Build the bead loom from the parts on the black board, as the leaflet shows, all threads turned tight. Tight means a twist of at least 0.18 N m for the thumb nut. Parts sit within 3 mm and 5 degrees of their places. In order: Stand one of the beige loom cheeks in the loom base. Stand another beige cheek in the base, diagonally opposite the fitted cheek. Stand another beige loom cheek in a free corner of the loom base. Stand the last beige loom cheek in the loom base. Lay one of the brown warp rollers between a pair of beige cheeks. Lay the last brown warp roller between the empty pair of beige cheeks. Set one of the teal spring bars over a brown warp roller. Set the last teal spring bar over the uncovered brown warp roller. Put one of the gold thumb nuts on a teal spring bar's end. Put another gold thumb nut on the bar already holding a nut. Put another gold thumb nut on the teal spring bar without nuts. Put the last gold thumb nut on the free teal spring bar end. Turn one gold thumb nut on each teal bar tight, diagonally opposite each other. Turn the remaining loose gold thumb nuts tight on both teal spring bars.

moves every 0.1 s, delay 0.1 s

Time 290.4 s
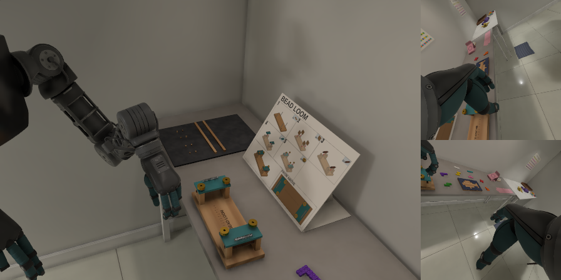C534 R408641358500600500585500448096t515488623i524605624m506606625r490540566e327640320 L470656405500600499437501578036t515479624i524428625m506428625r490459566e424666486

L480500448500517501500e518480480
L481500449499517500500e519478481
L483500455499515500500e516479482
L488500466500511500500e513482486
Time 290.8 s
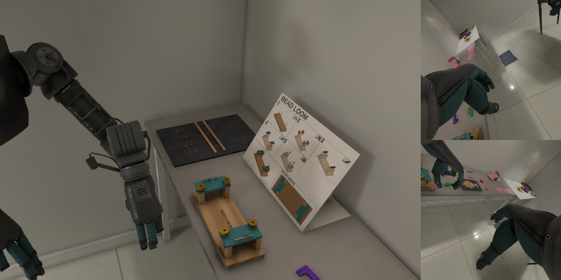C534 R408642358500600500585500448096t515488623i524605624m506606625r490540566e327640320 L461656381500600500461500592036t515479624i524428625m506428625r490459566e433655475

L493500480500506500500e509487492
L497500492499503500500e504495498
Le501499501
hold
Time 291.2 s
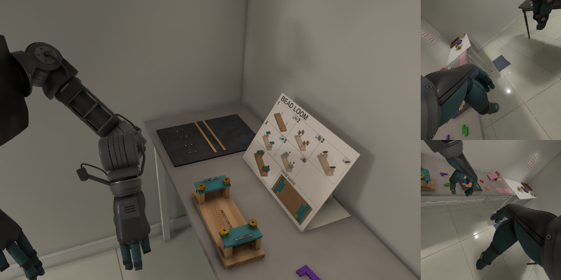C534 R408641358500600500585500448096t515488623i524605624m506606625r490540566e327640320 L458656373500600500468500595036t515479624i524428625m506428625r490459566e436652473

hold
B502503504
B507510515
B515521532
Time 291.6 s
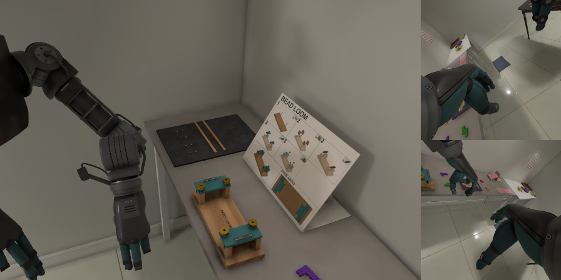C534 R408641358499600500586500448096t515488623i524605624m506606625r490540566e328640320 L459656374500600500468500595036t515479624i524428625m506428625r490459566e436652474

B524532548
B532539561
B538543569
B542543572
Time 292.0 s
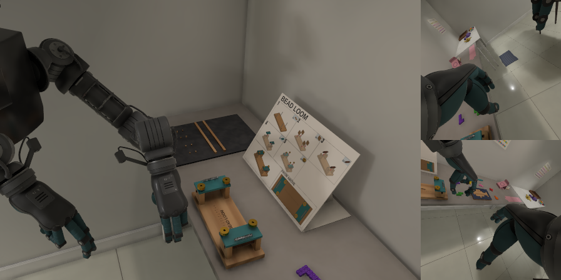C534 R438641377500600500592500462096t515488623i524605624m506606625r490540566e370640329 L485656400500600500454500589036t515479624i524428625m506428625r490459566e449652499

B543540570
B541535565
L499501499 B536528555
B528519541
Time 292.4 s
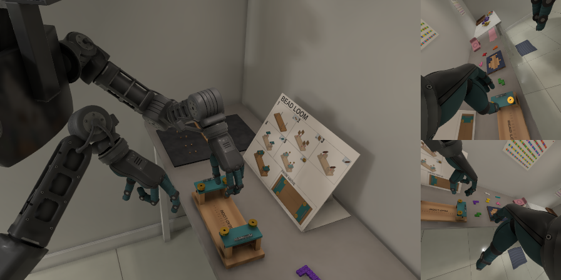C534 R474641404500600500598500481096t515488623i524605624m506606625r490540566e415640342 L516655436500600500438500578036t515479624i524428625m506428625r490459566e460652525

B517510524
hold
hold
hold
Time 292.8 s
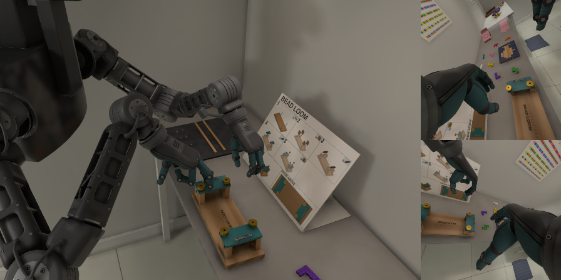C534 R485641413500600500599500487096t515488623i524605624m506606625r490540566e426640346 L525656448500600500433501574036t515479624i524428625m506428625r490459566e463652530

hold
hold
hold
hold
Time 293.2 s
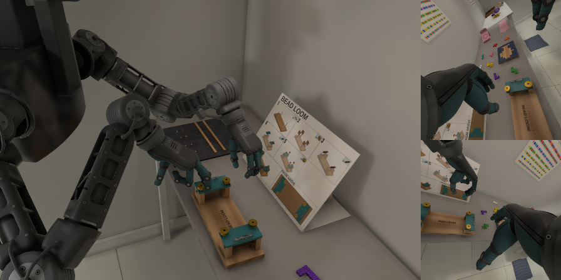C534 R483641412500600500599500487096t515488623i524605624m506606625r490540566e424640346 L523656447500600500433500574036t515479624i524428625m506428625r490459566e462652530

Le503497504
Le509488514
Le514478523
Le515473525
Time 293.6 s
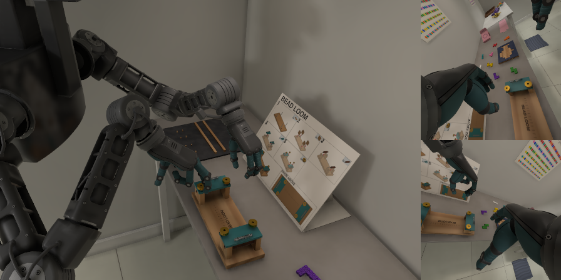C534 R483642412500600500599500487096t515488623i524605624m506606625r490540566e425640346 L523656447500600500433500574036t515479624i524428625m506428625r490459566e464650532

Le514472523
L500500500e513471521
Le512470519
L501500501e509475515
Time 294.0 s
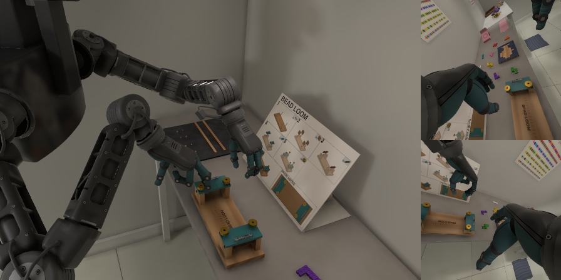C534 R483641412500600500599500487096t515488623i524605624m506606625r490540566e425640346 L523656447501600500433500574036t515479624i524428625m506428625r490459566e470638542

Le505486508
hold
hold
hold
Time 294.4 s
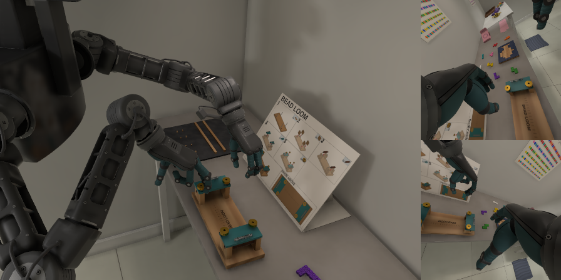C534 R483642412500600500599500487096t515488623i524605624m506606625r490540566e425640346 L523656447500600500433500575036t515479624i524428625m506428625r490459566e472631546

R507505503500492500500t500505501i500493501m500494500 L493505505500494500500t500501500i500499500m500499500
R515512505500484500500t500512501i500485501m500488500 L486512511500487500500
R521518507500476500500t500512501i500486501m500488500 L478519516500480500500
R525521510500471500500t500513500i500489500m500488500 L473522519500475500500
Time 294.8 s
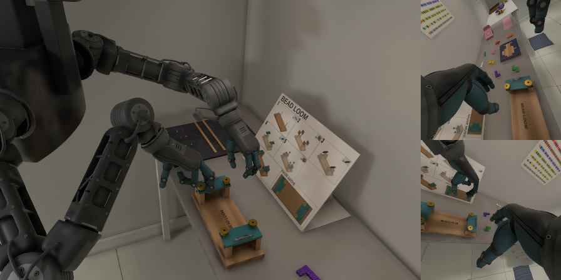C534 R487645414499600499600501502085t515496624i524594626m506598625r490540566e422641345 L520659450500600500425500566038t515480624i524427625m506427625r490459566e470635550

R528523510500469500500t500512500i500489500m500488500 L471524521500473500500
R529523510501469500500t500513500i500489500m500488500 L471525522500473500500
R529523510501469500500t500513500i500489500m500488500 L471525522501473500500
R529523511501468499500t500511500i500495500m500488500 L471524521501473500500
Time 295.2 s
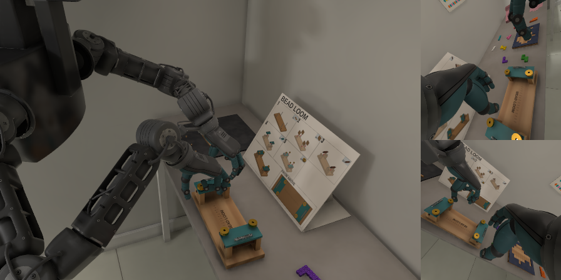C534 R499654418499600499590501544056t515511624i524581626m506583625r490540566e423642346 L508669459500600499406501533038t515480624i524427625m506427625r490459566e463643554

R529523511500468499500t500503500i500495500m500495500 L472523520500474500500
R529523510500468499500t500502500i500496500m500495500 L474521519500476500500e487515501
R529522510500469500500t500499500i500499500m500499500 L481516515501482500500e491510500
R529523510500469500500t500506499i500497499m500496499r500500499 L489510509501489500500e495506499
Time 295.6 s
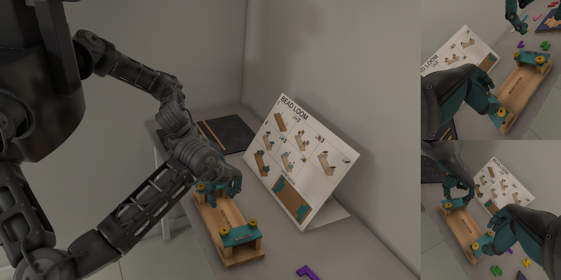C534 R511664422500600500561501580042t515517624i524574626m506575625r490540566e431642353 L496678467500600500400500497038t515480624i524427625m506427625r490459566e458649555

R529523510500468499500t500503500i500499500m500499500 L494505504500494500500
R529523510500468499500t500505499i500496499m500497499 L496503502500496501500
R529522509500469499500t500499500i500501500m500501500 L498502501
R527520509500471500500t500499500i500501500r500500501 L500501501
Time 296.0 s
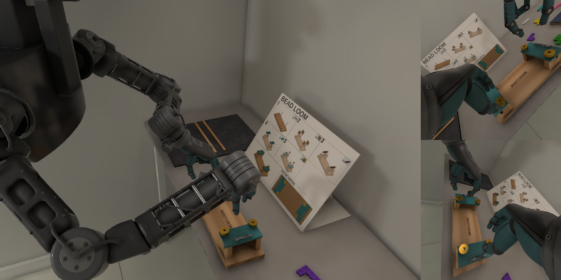C534 R521672426500600500525500597037t515521624i524573625m506573625r490540566e441641363 L494680468500600500401500489038t515480624i524427625m506427625r490459566e457650555

R520515506500478500500
R513510504500486499500
R507507500499492499500
R503504500499496500500
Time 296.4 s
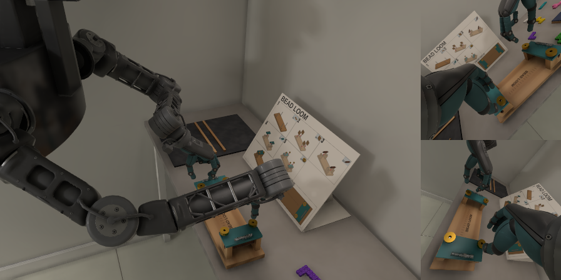C534 R530679429500600501492499600038t515520624i524574625m506573625r490540566e452635378 L494681469500600500401500488038t515480624i524427625m506427625r490459566e457650555

R502502501500498500500
L500500500
hold
R501500499
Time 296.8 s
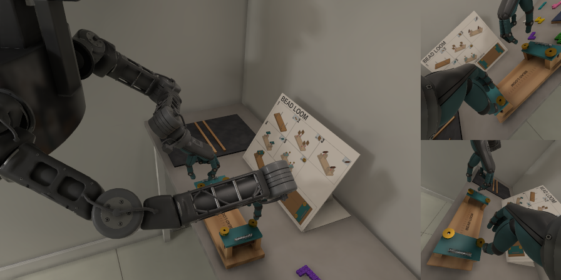C534 R531680430500600500488499599038t515520624i524574625m506573625r490540566e453634380 L494681469500600500401500488038t515480624i524427625m506427625r490459566e457650555

hold
hold
R500509499 L499507499
R501518498 L499514497
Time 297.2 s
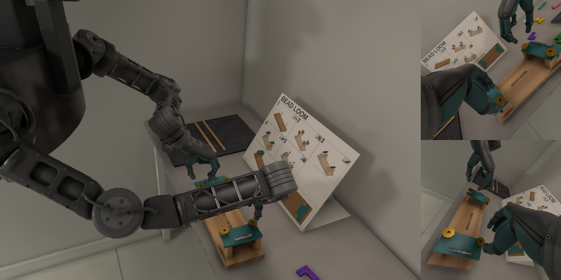C534 R531680429500600500488500599038t515520624i524574625m506573625r490540566e453634380 L494681469500600500401500488038t515480624i524427625m506427625r490459566e457650555

R501521499 L499517498
R501518500 L500515499
R501515500 L501512500
R500512499 L500509500
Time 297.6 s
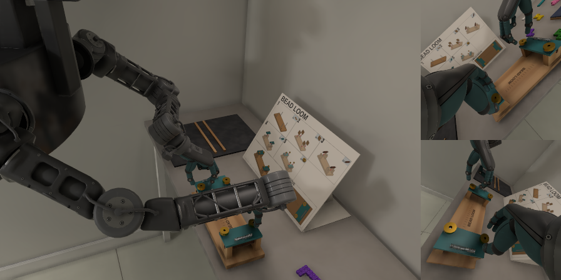C534 R532687429500600500488499599038t515520624i524574625m506573625r490540566e453635383 L494687468500600500401500488038t515480624i524427625m506427625r490459566e455652555

R500507499 L499506500
R500504500 L500504500
hold
R500502500
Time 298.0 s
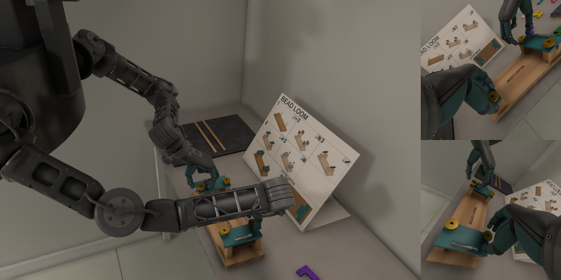C534 R532691429500600500488500599038t515520624i524574625m506573625r490540566e453636384 L493690468500600500401500488038t515480624i524427625m506427625r490459566e454653555

L500500500
hold
hold
R499500500t500504500i500495500m500496500 Lt500495500i500504500m500504500
R498501501
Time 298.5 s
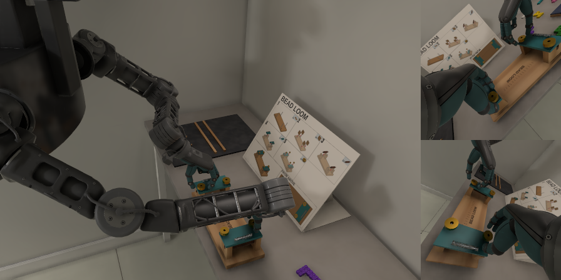C534 R532691429500600500488500599038t515520624i524573625m506573625r490540566e453636384 L494690468500600500401500488038t515480624i524427625m506427625r490459566e454653555

R498501500499500500500m500496500 Lt500495500i500504500m500504500
Rt500503500i500495500m500496500 Lt500496500i500504500m500504500
Rt500503500m500496500 Lt500496500i500504500m500504500
Ri500495500m500496500 Lt500496500i500504500m500504500
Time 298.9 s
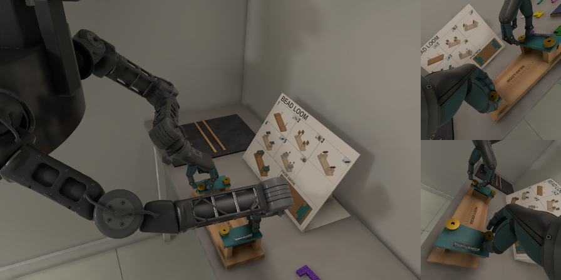C534 R531692429500600499488501599028t515525624i524567625m506568625r490540566e453637383 L494690468500600500401500488027t515474624i524432625m506432625r490459566e454653555

Rt500503500i500495500m500496500 Lt500501500i500504500m500504500
R500500500500502500500t500503500i500495500m500496500 L500500500500501499500i500504500m500504500
R500500500500510500500t500504500i500499500m500496500 L500500500500510499500i500504500m500504500
R500500500500520500500t500499500m500496500 L500500500500521500500i500505500m500505500e501487520
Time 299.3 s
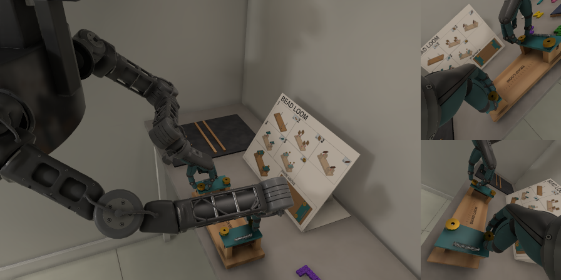C534 R531692429500600499490501600021t515527624i524563626m506563625r490540566e452638382 L494690468500600500401500490023t515474624i524437625m506437625r490459566e454653557

R500501500500534499500t500501500i500498499m501500500 L499500500500534501500t500497500i500501500m500501500
R500501500500544499500t501506499i499494499m500498499r500500499 L499501500500544501500t501491499i499503499m500502499r500500499
R499501500501548500500t502512497i499493498m500497498r500500497e472518471 L498501500500548501500t501486497i499505498m500504498r500500497
R499500500501548500500t502515496i499492498m499494497 L498501500499548501500t501486496i499507497m500506497
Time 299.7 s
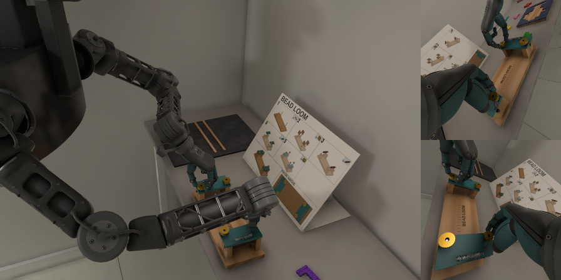C534 R531692429500600498533501595021t515527624i524563625m506562625r490540566e444645373 L494690468500600501405500533021t515473625i524437626m506438625r490459566e454646566

R500500500501547500500r500500497 L499501500499547501500i499508497r500500497e503471521
R500500501501547499500i498492498m500494498r500500497 L498500500499547501500r500500497
R500500501501546499500t503514496 L498500500500545501500e513472505
R500500501501544500500t504514496r500500497 L498500501500543501500t501489497r500500497
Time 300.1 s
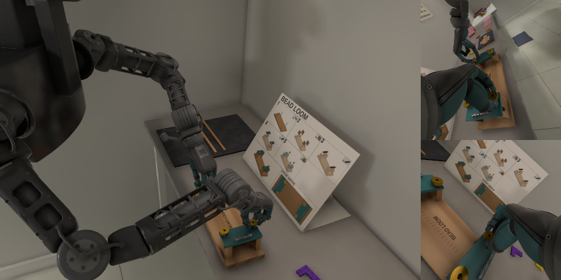C534 R531692428500600499585501553018t514528624i524561625m506561624r490540562e436650367 L494690468501600501447500585019t515471624i524437625m507438625r490459562e455634575

R501500501500543500500 L499500501500543501500
R501500501500543500500r500501497 L499500501500543501500r500499497
R501500501500544500500 L499500501500544501500
R501500501500547500500 L499500501500547501500
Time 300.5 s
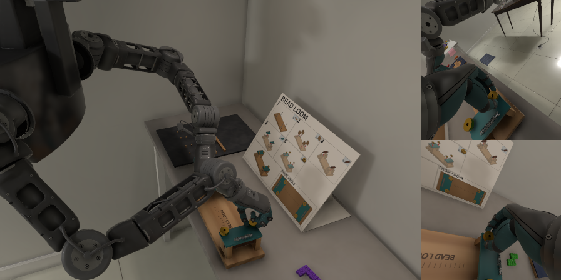C534 R531692428500600500599500486018t514527624i524561626m506560624r490541559e436657378 L493690468501600500513500599019t515471624i524437625m507438625r490459558e462629570

R502499501500547500500t504515496r500501498 L499500501501547501500r500499498
R502499501500540500500 L499500501501540501500
R501499501500529501500 L499499501500529501500
R501499500499515501500t504516496m500496499r500501499 L499499501500515501500
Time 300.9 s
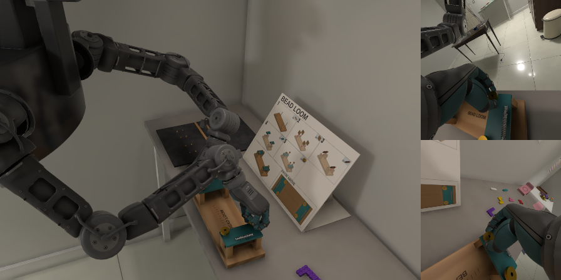C534 R531692429501600501574500433018t514527624i524561626m506560624r490542557e440657393 L493690468500600500567500574019t515471624i524438625m507438625r490458556e468631559

L499500501501505500500
hold
hold
R501500500500501501500t503511498i499495499m500497499 Lt501491498i499504499m500505498r500499500
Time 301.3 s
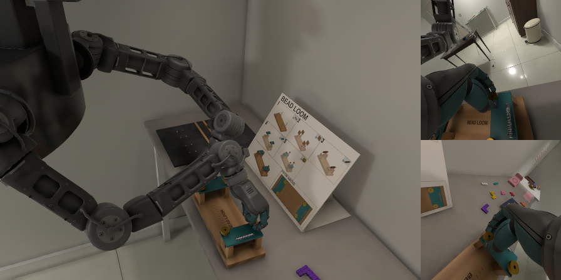C534 R531692429501600500569499427018t514527624i524561626m506560625r490543556e440657394 L493690468500600500573500568019t515472624i524438625m507438625r490458556e469631557

Rt501503500i500499500m500499500 Lt500497500i500501500m500501500r500499500
Rt500499500i500501500m500501500 Lt500501500i500499500m500499500r500501500
Rt500497500i500504500m500504500 Lt500503500i500497500m500496500r500501500
Rt500496500i500507500m500507500r500500501 Lt500505500i500494500m500493500
